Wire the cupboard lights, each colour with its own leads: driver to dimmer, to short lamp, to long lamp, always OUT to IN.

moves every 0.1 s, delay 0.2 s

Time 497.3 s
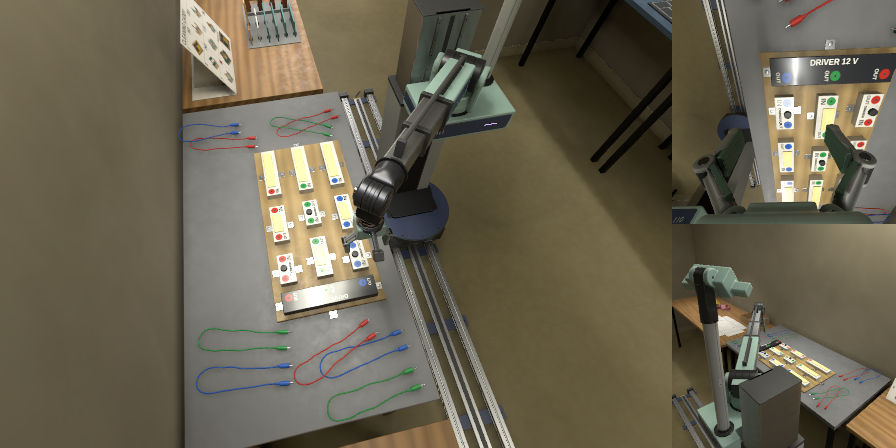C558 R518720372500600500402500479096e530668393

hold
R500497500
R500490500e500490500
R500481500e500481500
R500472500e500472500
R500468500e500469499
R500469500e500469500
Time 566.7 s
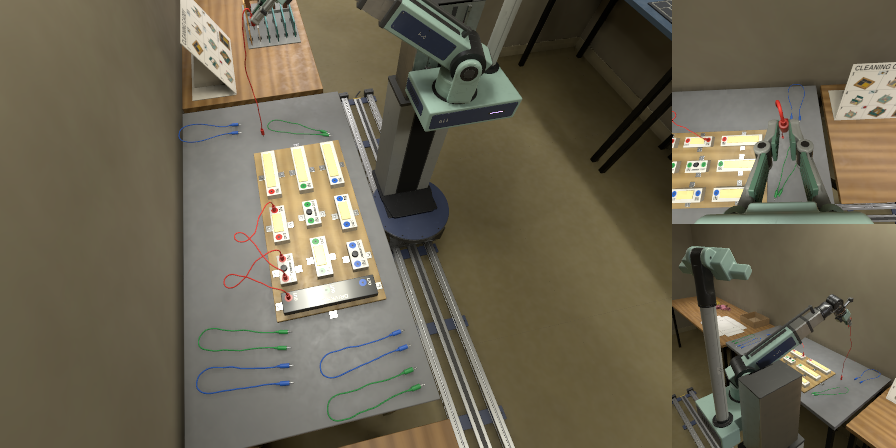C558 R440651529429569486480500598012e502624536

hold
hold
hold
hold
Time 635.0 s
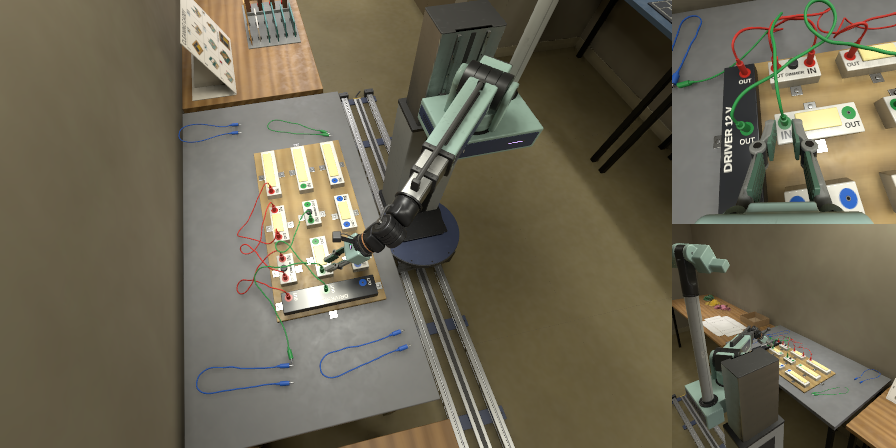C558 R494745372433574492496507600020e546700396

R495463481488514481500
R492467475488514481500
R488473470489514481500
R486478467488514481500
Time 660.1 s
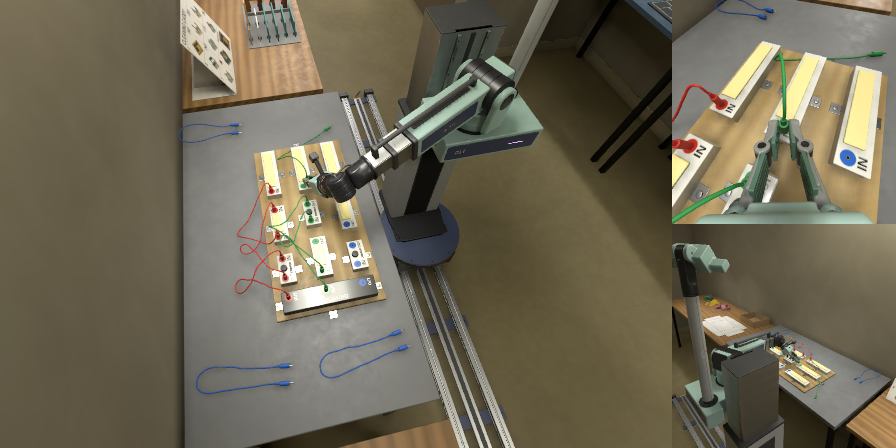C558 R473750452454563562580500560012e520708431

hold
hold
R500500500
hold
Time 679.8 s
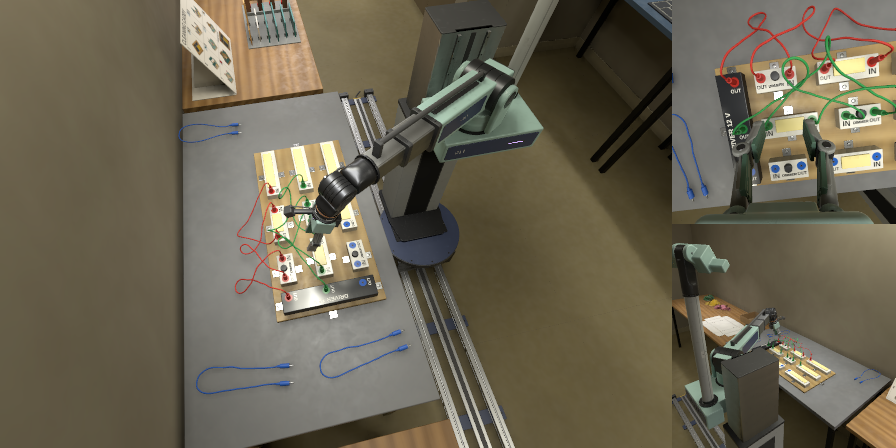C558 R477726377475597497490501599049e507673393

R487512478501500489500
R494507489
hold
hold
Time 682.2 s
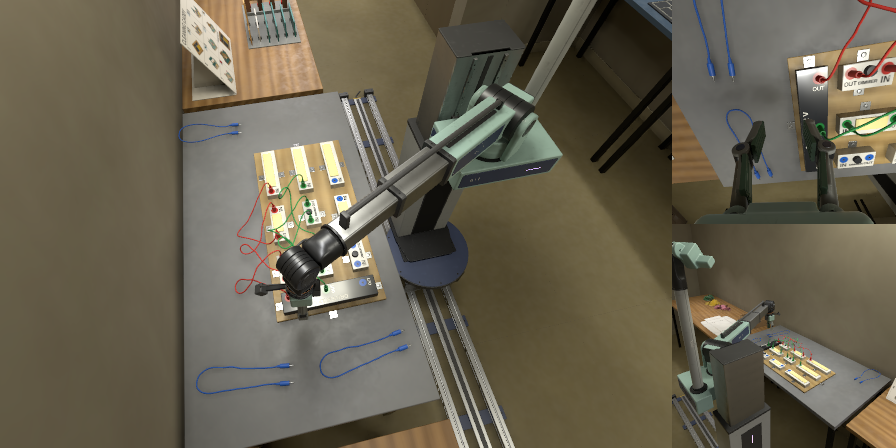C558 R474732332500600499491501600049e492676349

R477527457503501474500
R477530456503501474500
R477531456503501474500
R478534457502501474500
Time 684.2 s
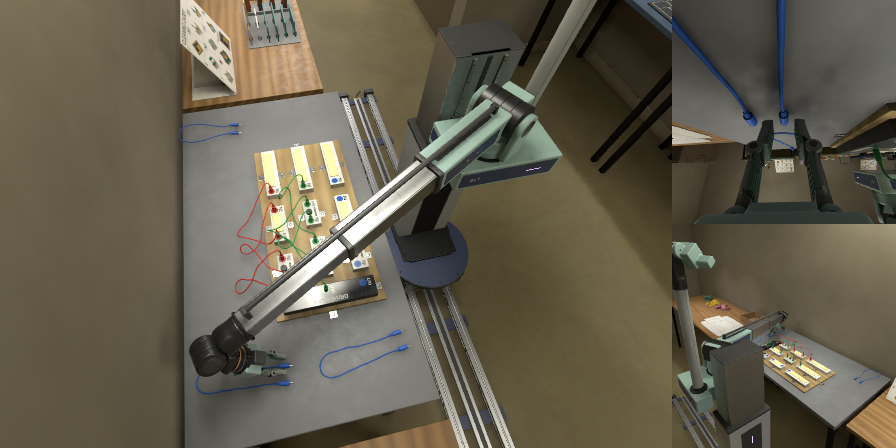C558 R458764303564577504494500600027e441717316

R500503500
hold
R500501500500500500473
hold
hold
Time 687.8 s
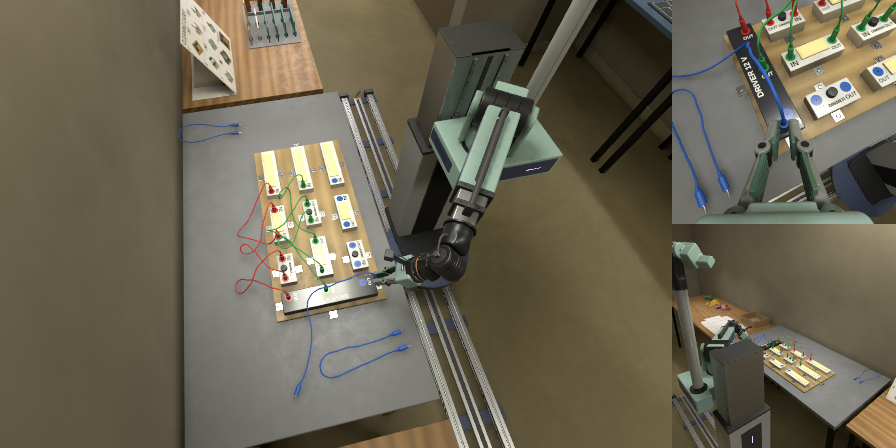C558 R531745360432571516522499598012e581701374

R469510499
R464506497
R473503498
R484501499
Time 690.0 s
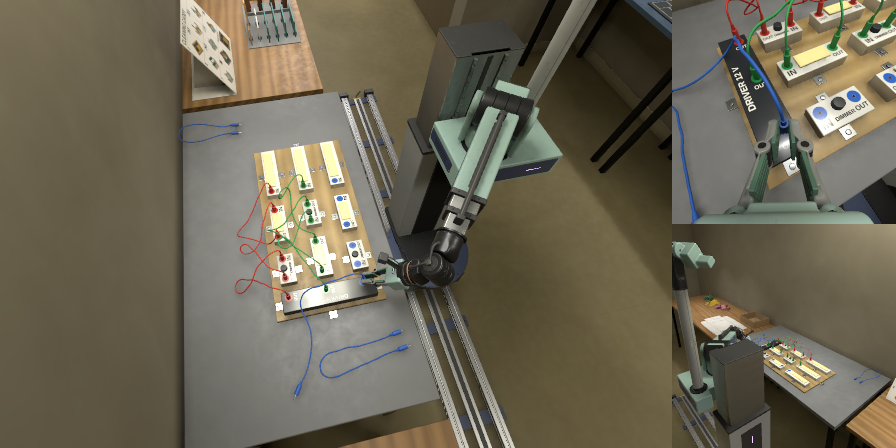C558 R521753361427566517523500597012e574710373

R500511500
R500512500
R500511500
R500511500
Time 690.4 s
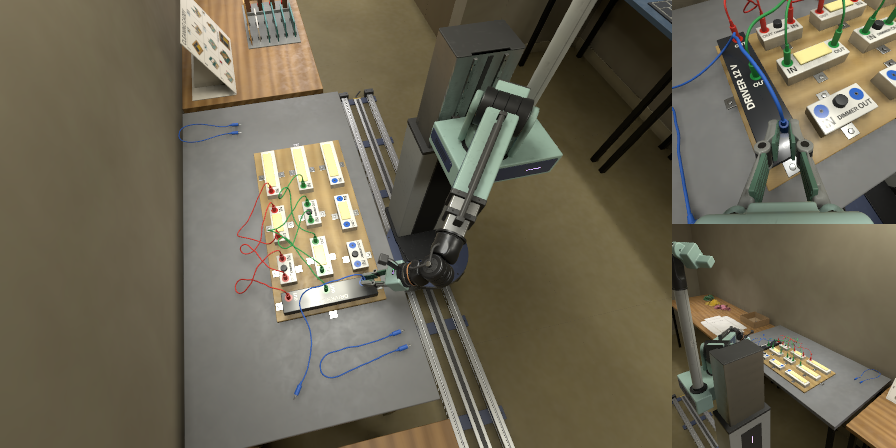C558 R521755361426565517523500597012e574712372

hold
hold
hold
hold
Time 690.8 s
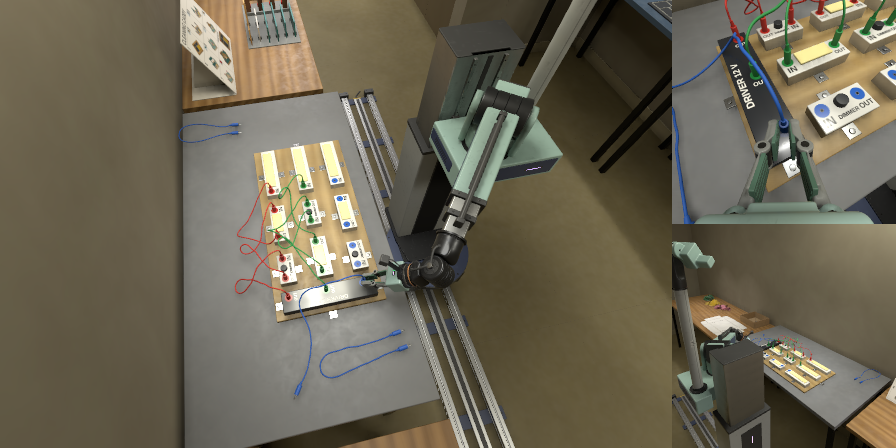C558 R521756361425564517523500597012e575713372

hold
R499503500
R499499500
hold
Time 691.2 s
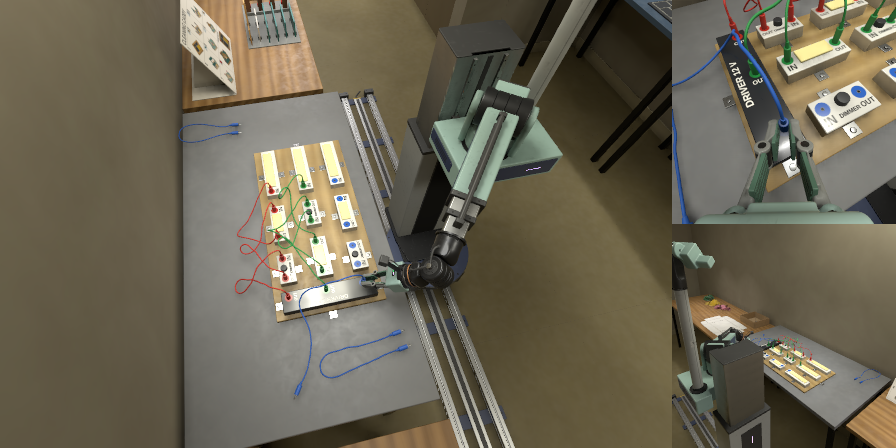C558 R521756361426565517523500597012e575713372

hold
hold
R500499500
hold
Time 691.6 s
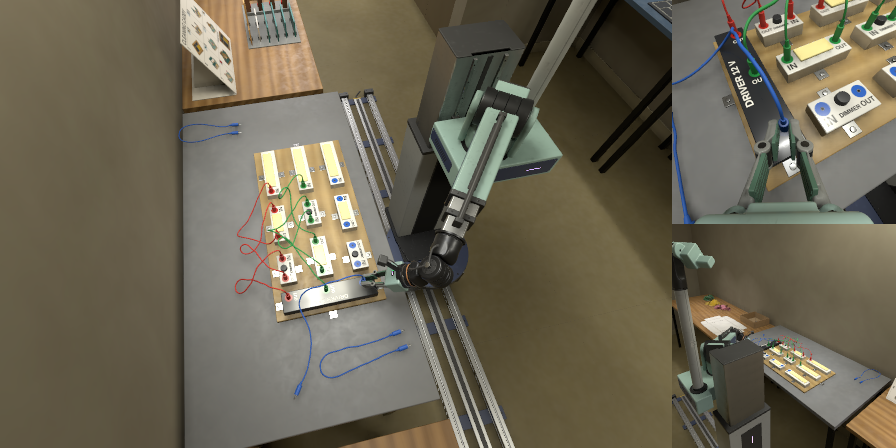C558 R521756361427566518523500597012e574712372

R500499500500500500510
R500499500500500500508
hold
hold
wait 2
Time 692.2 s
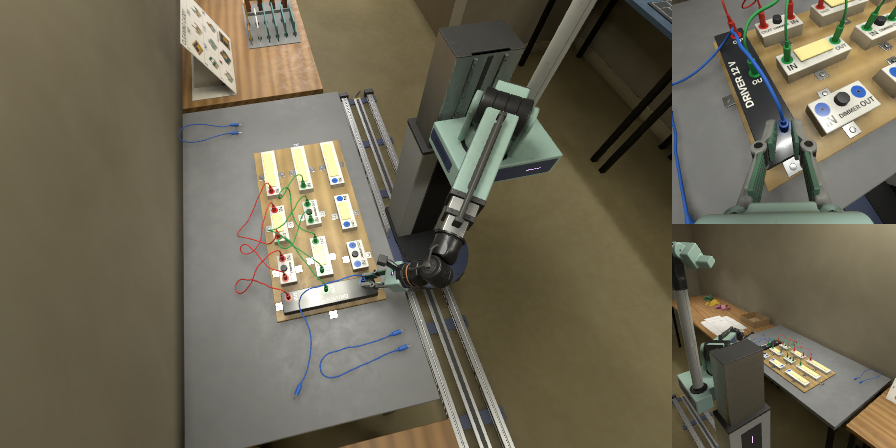C558 R521756361427566518523500597020e574712372

R503496500
R509489498
R513484496498501499500
R511481494495503498500
R504481489491507496500
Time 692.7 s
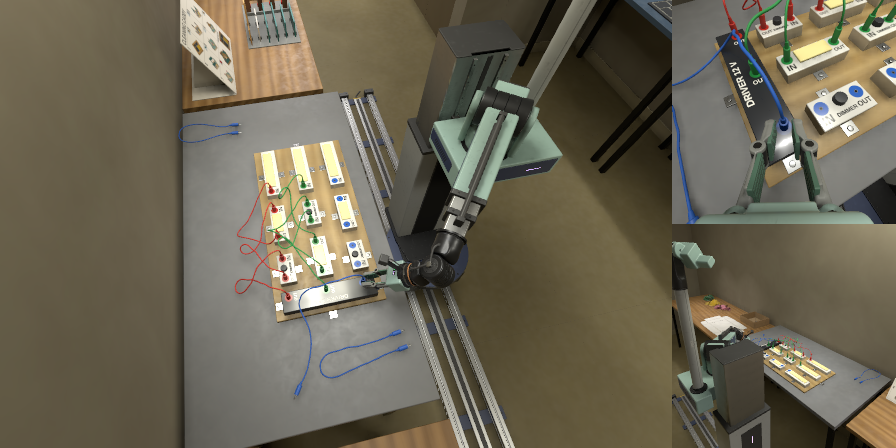C558 R523753360427567517523500597020e575710372

R496480481487511493500
R489482474484514491530
R484484469482515490500
R480487467481516490500
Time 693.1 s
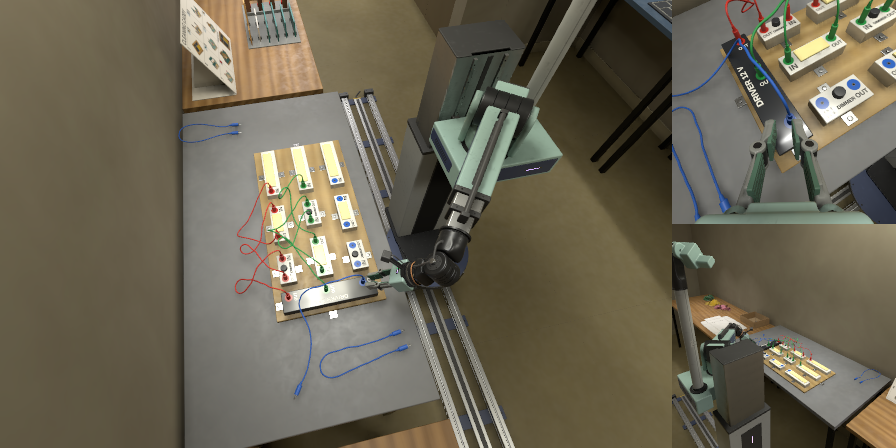C558 R523747356433573516533510594020e573702369

R479490466480516490500
R477493467480516490500
R477495467480516490500
R476496467481516490500
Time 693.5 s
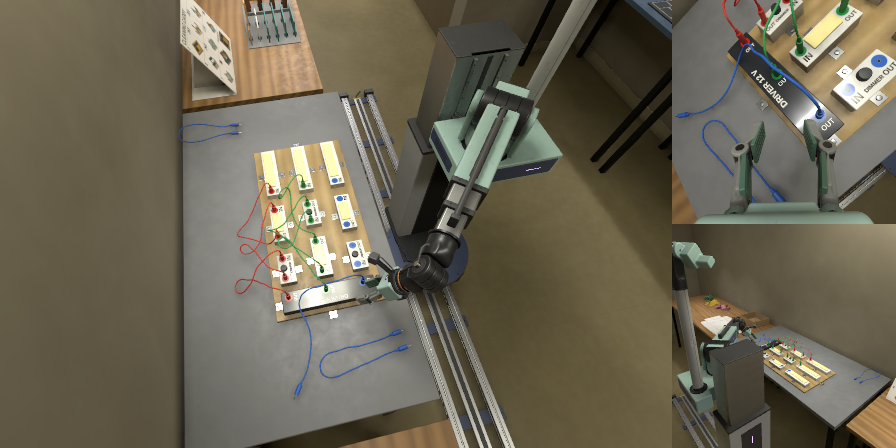C558 R517744345444582510550524583050e562695361

R476497467481516490500
R475498467481516490500
R475499468480516490500
R475499468480516490500
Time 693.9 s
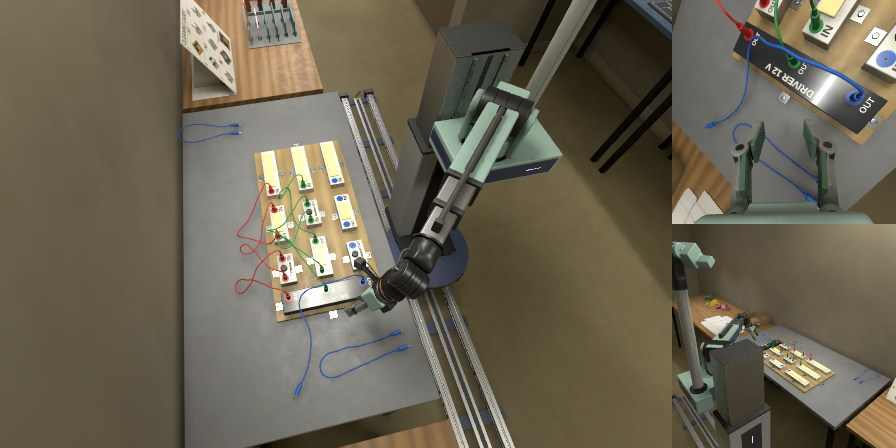C558 R509743335454589501567534567050e549691355

R475500468480516490500
R476501468480516490500
R475502468481516490500
R475502468481516490500
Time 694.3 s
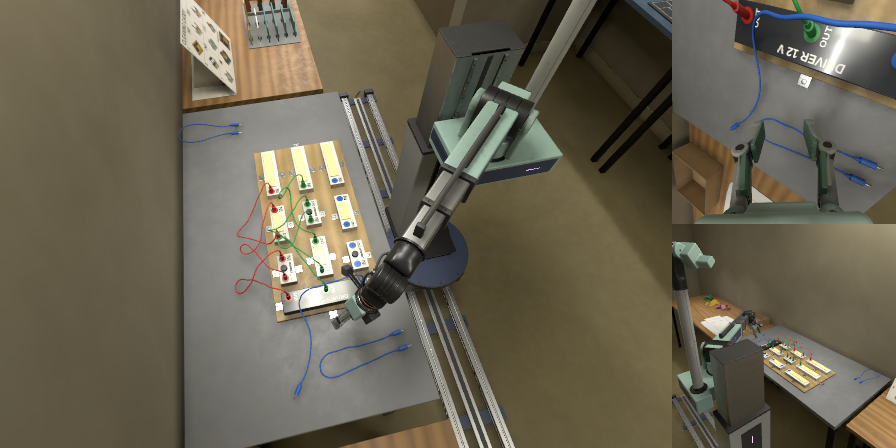C558 R501743325463592489580538546050e538689352

R475503468480516490500
R475504469480516490500
R475504469480515490500
R475505469480516490500
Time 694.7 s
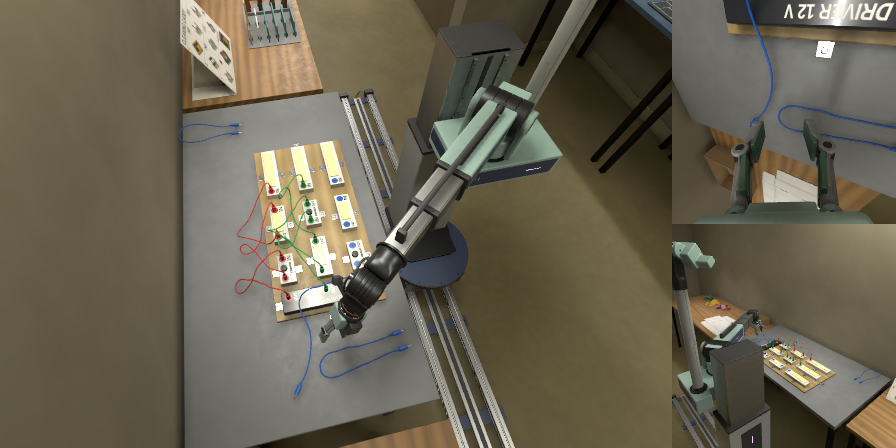C558 R493744314470592474591536520050e527690349

R475505469480516490500
R475506469480516490500
R475507470481516490500
R475509470481516490500
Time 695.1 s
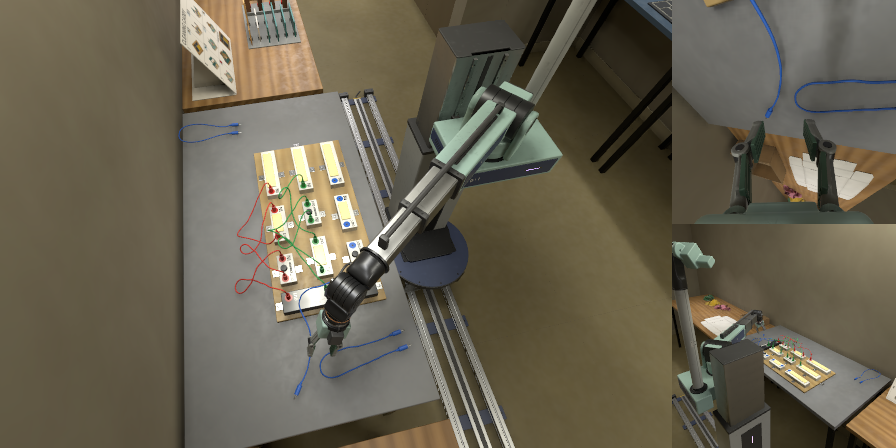C558 R486745306473588461596529499050e518694347

R476511470481516490500
R477513471480516490500
R477515472480516490500
R480518476482514491500
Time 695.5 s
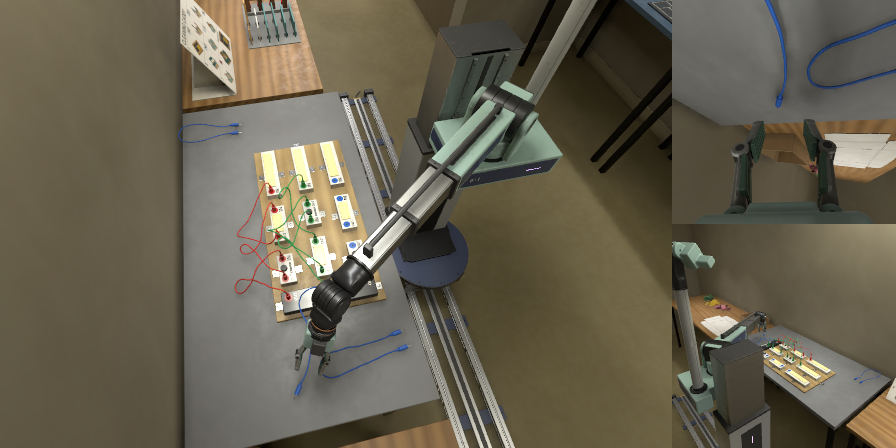C558 R478748297474581448596516478050e510700345

R485518482484512492500
R490515488489509494500
R495510494
hold
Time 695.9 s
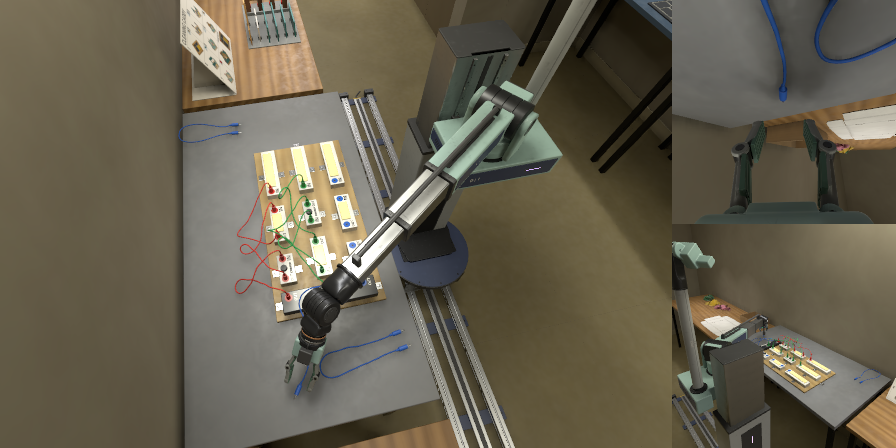C558 R472754290473573437593501462050e505709344

hold
R500501500499500500500
hold
hold
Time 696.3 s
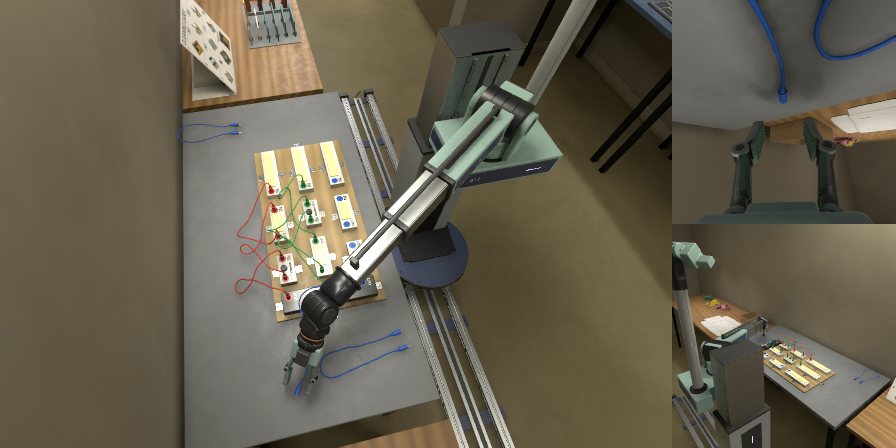C558 R472755290473572436592500461050e504710344

hold
R500514500500500500477
R500527500
R500532500
R501528500
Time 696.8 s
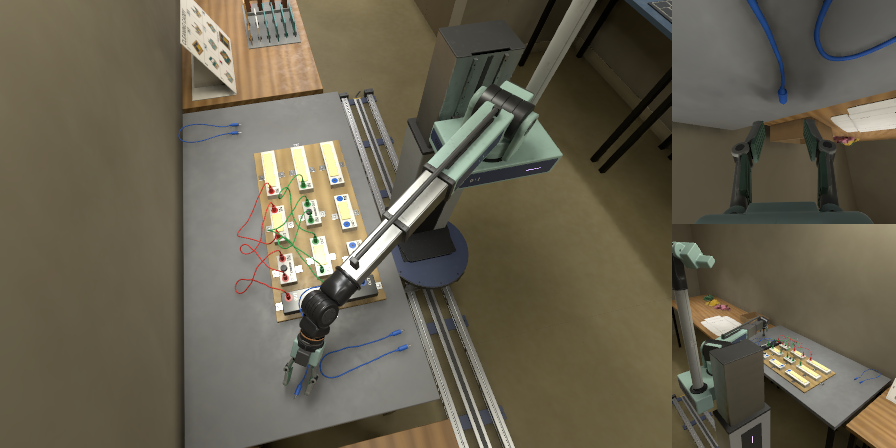C558 R472758290473572436592500461044e504713344

R501519500
R501513500
R500507500
hold
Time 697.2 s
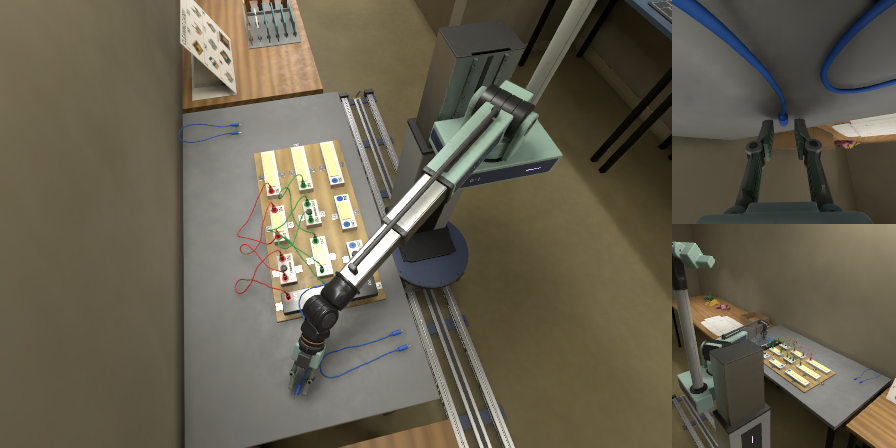C558 R472765290473572436592500461027e505720344

hold
R500501500500500500473
hold
hold
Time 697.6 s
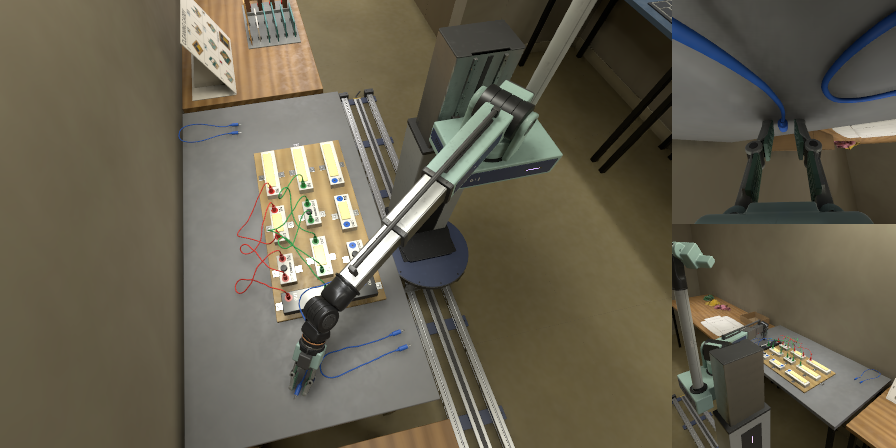C558 R472766290473572436592500461027e505720344

hold
hold
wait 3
R501495500503498501500
R502488500506495503500
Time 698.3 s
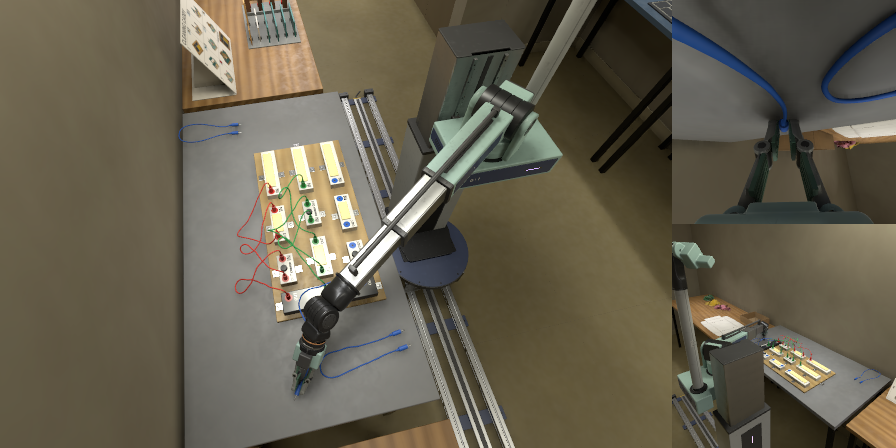C558 R472766290473571436592500461012e505720344

R506478501511491506500
R510470502514487508500
R515467504516485509500
R517465504517484510500
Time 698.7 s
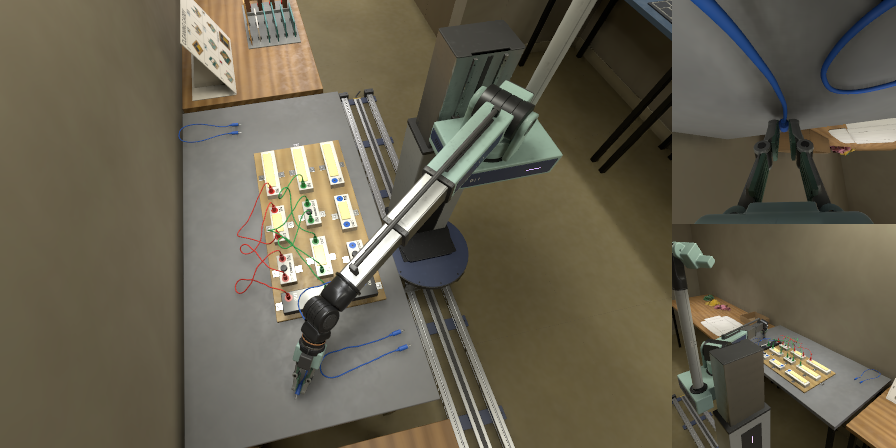C558 R474760290474577441595509471012e505713342

R519465505517484510500
R520465505517484510500
R522467505518484510500
R523467505518484510500
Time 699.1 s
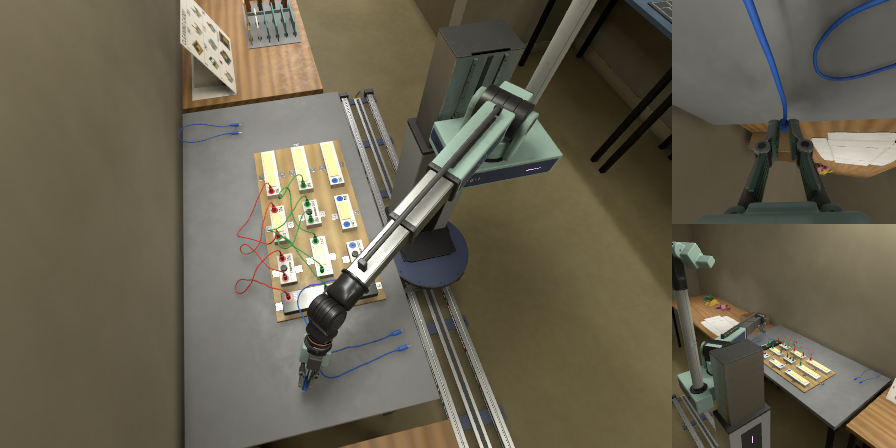C558 R479750291475583451597522488012e510700338

R523468505518484510500
R524468506517484510500
R524469506517484510500
R525470506517484510500
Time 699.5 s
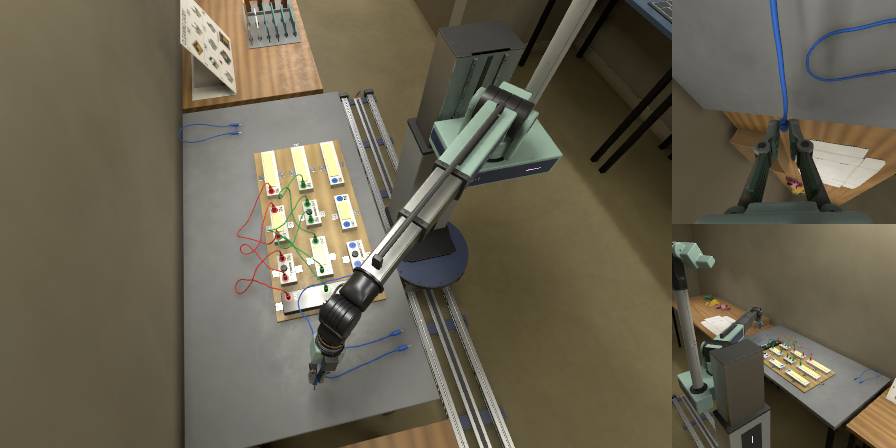C558 R486740293474589463594532510012e517689333

R526470506518484510500
R526472506517484510500
R523476505515486509500
R519482505512489507500
